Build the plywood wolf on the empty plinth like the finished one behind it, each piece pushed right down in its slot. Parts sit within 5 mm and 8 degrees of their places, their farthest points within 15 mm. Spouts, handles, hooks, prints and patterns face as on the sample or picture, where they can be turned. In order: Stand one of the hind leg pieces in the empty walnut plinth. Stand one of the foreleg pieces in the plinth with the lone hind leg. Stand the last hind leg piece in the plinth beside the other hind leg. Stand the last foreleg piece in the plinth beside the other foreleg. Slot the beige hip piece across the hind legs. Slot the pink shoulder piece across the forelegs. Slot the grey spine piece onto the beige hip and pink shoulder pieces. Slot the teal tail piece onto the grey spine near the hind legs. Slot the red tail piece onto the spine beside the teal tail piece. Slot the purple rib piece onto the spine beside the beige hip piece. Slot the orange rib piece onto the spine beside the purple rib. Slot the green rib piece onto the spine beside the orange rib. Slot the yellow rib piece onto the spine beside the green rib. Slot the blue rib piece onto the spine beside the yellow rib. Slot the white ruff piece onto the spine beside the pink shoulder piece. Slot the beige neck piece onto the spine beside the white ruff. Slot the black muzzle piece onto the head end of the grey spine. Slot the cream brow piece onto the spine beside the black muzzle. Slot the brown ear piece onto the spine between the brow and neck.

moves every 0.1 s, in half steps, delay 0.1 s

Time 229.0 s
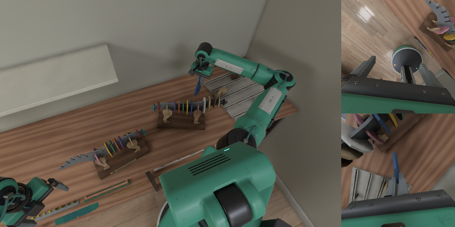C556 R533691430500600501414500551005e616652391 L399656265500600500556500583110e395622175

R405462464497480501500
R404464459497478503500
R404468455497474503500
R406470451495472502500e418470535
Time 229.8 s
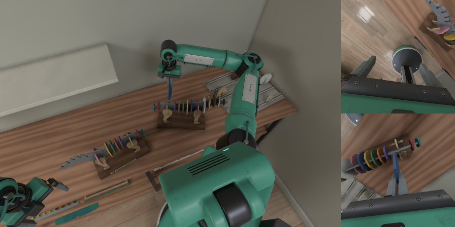C556 R491677411499600495402500518005e582641408 L399656265500600500556500583110e395622175

R414480437497476501500
R416480436499476502500e405474508
R418482432499478502500e403472502
R419484431500478500500e403476498
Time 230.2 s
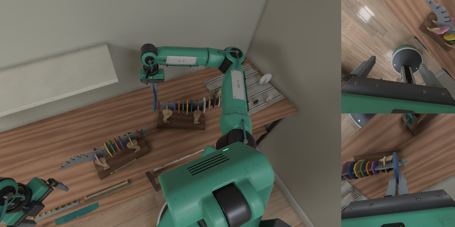C556 R471673398500600493400500499005e562636412 L399656265500600500556500583110e395622175

R419486429502480501500e401480493
R420486427502480501500e399482487
R421488425501480503500e401482482
R423490426501480503500e404482476
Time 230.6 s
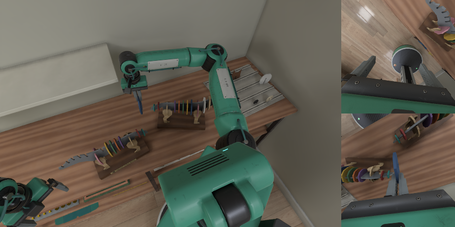C556 R453670382502600494401500483005e541631410 L399656265500600500556500583110e395622175

R424492424504482502500
R424494424504482502500
R426498423501482503500
R429500422501482503500
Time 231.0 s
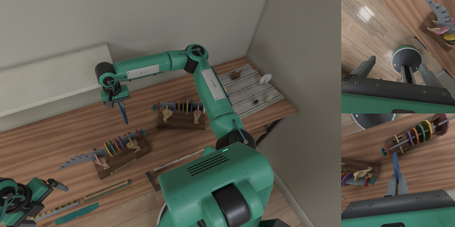C556 R433668364502600496406500467005e515627402 L399656265500600500556500583110e395622175

R430504420503482503500
R432506419503482503500e412490445
R434510420504482502500
R440512427503484503500
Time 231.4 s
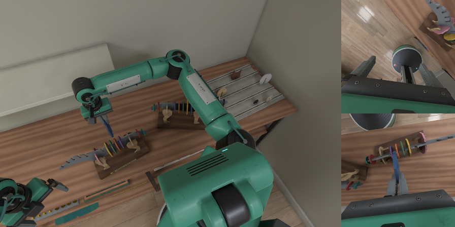C556 R420670348501600498410500456005e501626394 L399656265500600500556500583110e395622175

R456516444501488503500
R474518465501492503500
R489522485
R500524496500498500500
